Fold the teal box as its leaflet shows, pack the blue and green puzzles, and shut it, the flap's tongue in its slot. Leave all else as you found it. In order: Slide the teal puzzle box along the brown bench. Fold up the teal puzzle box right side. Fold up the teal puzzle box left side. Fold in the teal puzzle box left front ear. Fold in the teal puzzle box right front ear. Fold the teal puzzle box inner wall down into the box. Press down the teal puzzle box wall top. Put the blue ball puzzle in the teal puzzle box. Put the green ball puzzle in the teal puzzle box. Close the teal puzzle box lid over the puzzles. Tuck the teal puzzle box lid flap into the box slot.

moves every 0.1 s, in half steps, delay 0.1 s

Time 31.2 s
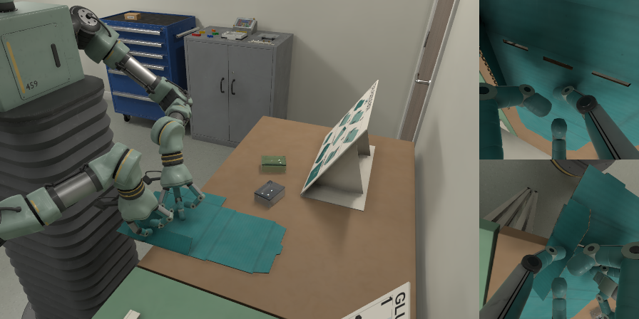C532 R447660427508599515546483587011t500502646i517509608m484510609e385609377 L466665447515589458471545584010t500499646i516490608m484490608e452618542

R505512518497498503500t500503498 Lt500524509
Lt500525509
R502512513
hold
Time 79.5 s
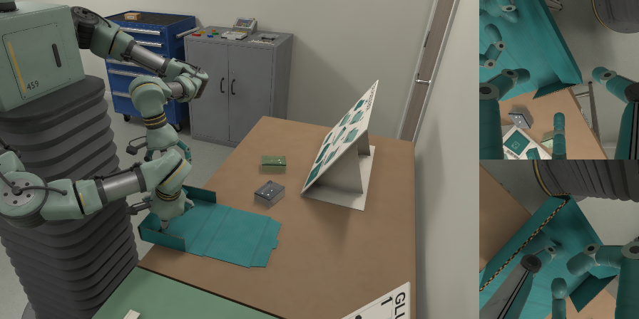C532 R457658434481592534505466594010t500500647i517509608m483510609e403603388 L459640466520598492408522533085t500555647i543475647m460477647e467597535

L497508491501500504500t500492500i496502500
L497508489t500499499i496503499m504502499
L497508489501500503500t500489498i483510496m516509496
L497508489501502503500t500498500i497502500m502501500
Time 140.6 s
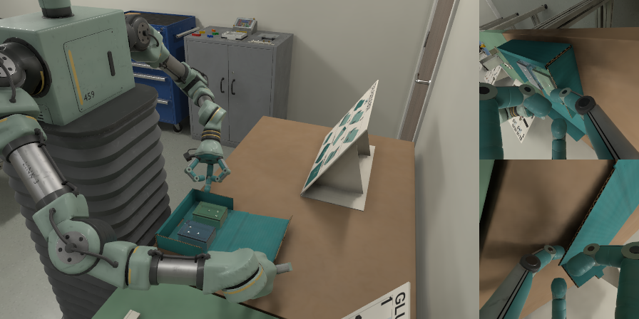C532 R520665395524574562528433569010t500500647i517509608m483510609e436612367 L483655466495564423504577564013t500495644i516491608m483490608e464614578

L493504489t500514507
R497490501503500497500 L492506487t500514507
R494470500510498495500 L493506489t500515507
R488452498517500493500 Lt500516507
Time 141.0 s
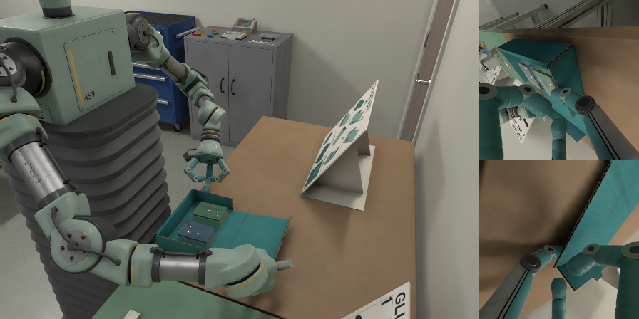C532 R521664396525574563527432569010t500500647i517509608m483510609e437612367 L483655465496564423504577564012t500496645i516491608m483490608e464615577

R484438499522500490500 Lt500517507
R479436501524500491500 Lt500518508
R475434505524500491500 Lt500518508
R470436507521500492500 Lt500519508
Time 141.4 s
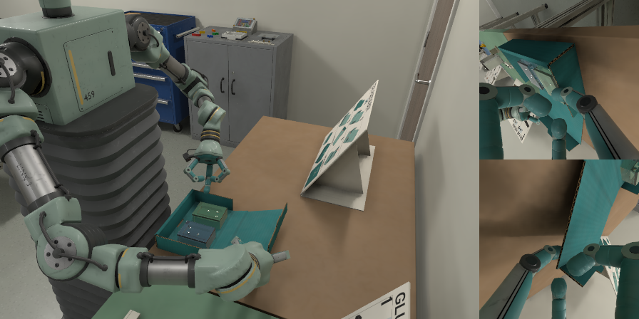C532 R519656397528566570524425562010t500500647i517509608m483510609e433612364 L483655465496564423504577564012t500497645i516491608m483490608e464615577

R465438510519500494500 Lt500519509
R463440511515498494500 Lt500519509
R458444514512498495500 Lt500520509
R455448515512498495500
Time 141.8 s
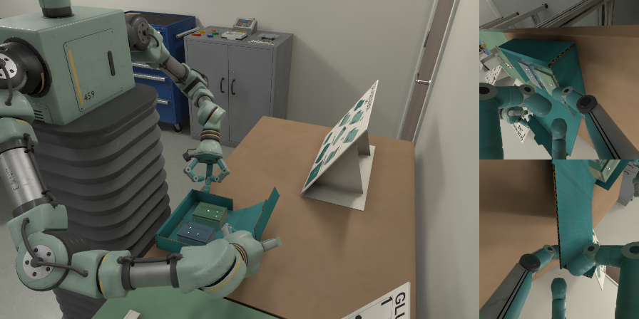C532 R513645399530557577521418553011t500499647i517509608m483510609e426613360 L483654465496564423504577564011t500498645i516491608m483490608e464615577

R450452517512500495500t500502499 Lt500521509
R448456517510500495500t500503499
R445460520508500496500
R443464521e452508484 Lt500522509
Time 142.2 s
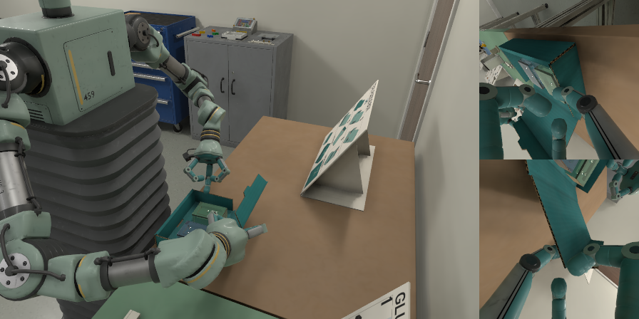C532 R506638402532552580519414548011t500499647i517509608m483510609e418614356 L483654465496564423504577564011t500498646i516491608m483490608e464615577

R440468523e452508486
R440472523t500502499
R438478524 Lt500522509
R436484523 Lt500523509
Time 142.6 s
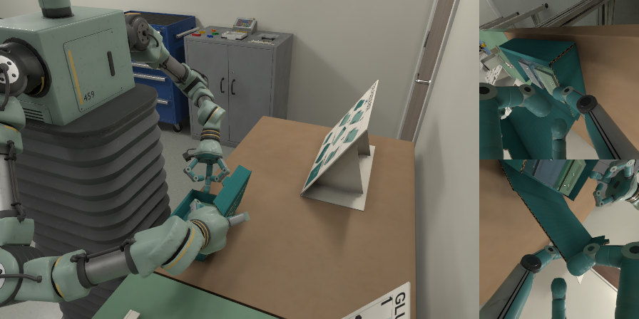C532 R496633405532551580518414547010t500500647i517509608m483510609e410616353 L483654465496564423504577564011t500498646i516491608m483490608e464615577

R436490523497500501500t500502499
R433496524494498504500 Lt500523509
R435502525490498505500t500501499
R435508525485498508500 Lt500524509
